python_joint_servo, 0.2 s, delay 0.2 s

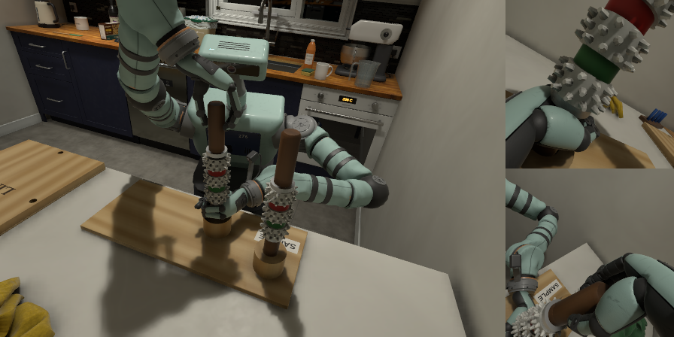R joints 140 25 -31 30 146 -138 21, 577 18 1164, -4 1 -100, 9 100 1, 27, tips 12 19 104, 18 58 106, 4 58 105. L joints 84 60 -51 123 39 -37 150, 567 -28 956, 0 -99 -16, -100 0 0, 0, tips 18 -51 90, 19 -32 64, 5 -27 62. Torso joints 75. Base. Camera 1020 103 1360, -84 -2 -54, -8 99 8
right.servo_j([2.447, 0.443, -0.540, 0.523, 2.549, -2.409, 0.370])
right.gripper.move(0.027)
right.move_thumb(0.012, 0.019, 0.104)
right.move_index(0.018, 0.058, 0.106)
right.move_middle(0.004, 0.058, 0.105)
left.servo_j([1.470, 1.051, -0.894, 2.148, 0.686, -0.650, 2.610])
left.gripper.move(0.000)
left.move_thumb(0.018, -0.051, 0.090)
left.move_index(0.019, -0.032, 0.064)
left.move_middle(0.005, -0.027, 0.062)
torso.move(0.075)
base.move(0.000, 0.000, 0.000)

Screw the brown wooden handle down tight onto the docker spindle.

right.servo_j([2.435, 0.454, -0.546, 0.561, 2.536, -2.390, 0.396])
right.gripper.move(0.009)
right.move_thumb(0.013, 0.034, 0.101)
right.move_index(0.018, 0.047, 0.103)
right.move_middle(0.004, 0.053, 0.104)
left.servo_j([1.481, 1.060, -0.903, 2.144, 0.699, -0.642, 2.598])
left.move_thumb(0.022, -0.069, 0.074)
left.move_index(0.018, -0.030, 0.062)
left.move_middle(0.005, -0.027, 0.060)
